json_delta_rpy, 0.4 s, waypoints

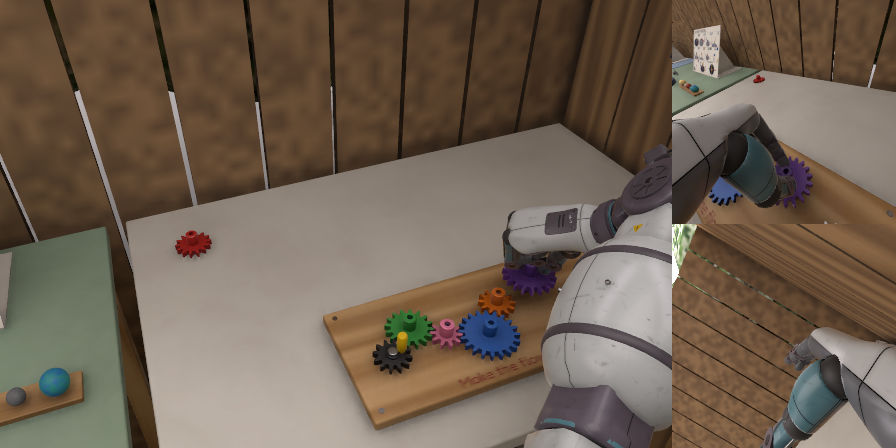R 623 -74 347, 30 95 10, 95 -30 6, 119, tips 21 -14 152, 30 130 154, 6 130 155. L 597 127 79, 34 -15 -93, -42 -91 -1, 6, tips 22 -38 153, 24 -73 155, 9 -56 79. Camera 8 508 667, 78 -12 -62, -17 -98 -2

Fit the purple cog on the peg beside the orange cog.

{"right": {"position": {"x": 0.3, "y": 0.3, "z": -0.1}, "rotation": {"roll": 0.0, "pitch": -0.1, "yaw": 0.0}, "thumb": {"thumb_x": -0.1, "thumb_y": 0.1, "thumb_z": 0.0}, "index": {"index_x": 0.0, "index_y": -0.1, "index_z": 0.0}, "middle": {"middle_x": -0.1, "middle_y": 0.0, "middle_z": 0.0}}, "left": {"position": {"x": 0.2, "y": 0.3, "z": -8.5}, "rotation": {"roll": 0.0, "pitch": -0.1, "yaw": 0.0}, "grip": 0.00, "thumb": {"thumb_x": 1.9, "thumb_y": -8.0, "thumb_z": -2.0}, "index": {"index_x": 1.1, "index_y": 8.4, "index_z": -2.9}, "middle": {"middle_x": 0.0, "middle_y": -0.1, "middle_z": 0.1}}}
